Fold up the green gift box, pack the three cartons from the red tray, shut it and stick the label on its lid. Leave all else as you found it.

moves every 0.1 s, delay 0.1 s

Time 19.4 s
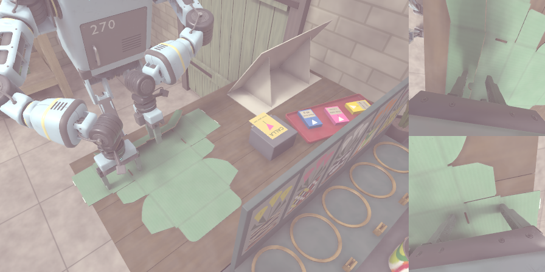C547 R435685376500600499423500436100e361617396 L457676411510599487563484424041e496608478

hold
hold
R500503501502499499500 L503513497
R499492501504499496466 L503514498
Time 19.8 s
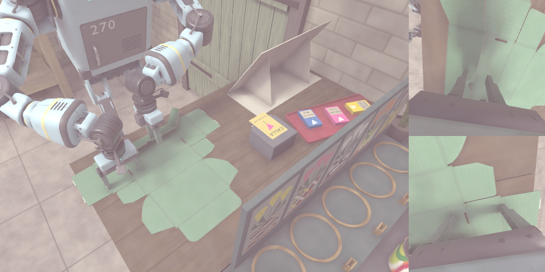C547 R435685376500600500423500436100e361617396 L458677411511599487563483424040e496608478

R499481501508500491500
R499474500511500486500 L502511499
R498474499512500485500e474492498
R497475499513500485500e475493499 L502512499
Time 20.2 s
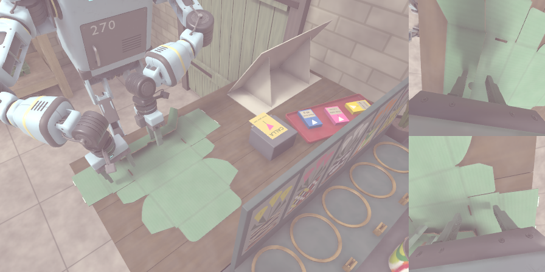C547 R434677376515598511425519437066e354616395 L458678410511599487563483424040e496609478

R497475499513501484500e476496501
R495476499513501484500
R494477500513500485500
R494476499513500485500 L501511499
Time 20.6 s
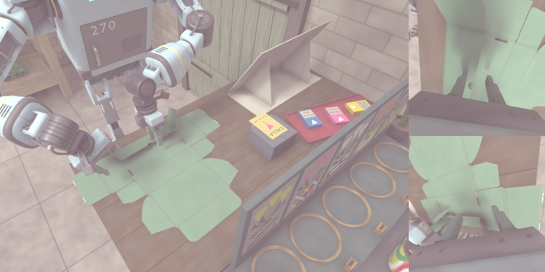C547 R432665376538588528432547444066e344614395 L458679410511599487563483425040e496609478

R495476497513501485500
R497477495513501485500
R503481490513500485500 L501510500
R510485486513500485500
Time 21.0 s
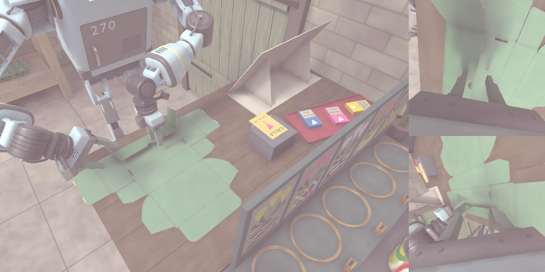C547 R430655375556571543445571455066e337614397 L458679410511598487563483425040e496609478

R515492483514500485500
R518497481513500485500 L501510500
R520501481513500486500
R519501483512500487500 L501511500
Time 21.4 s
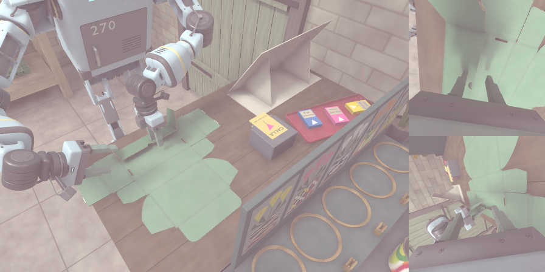C547 R435651369568550553461587469066e347619397 L458679410511598487563483425040e496609478

R512502489508501491500
hold
R500502498
hold
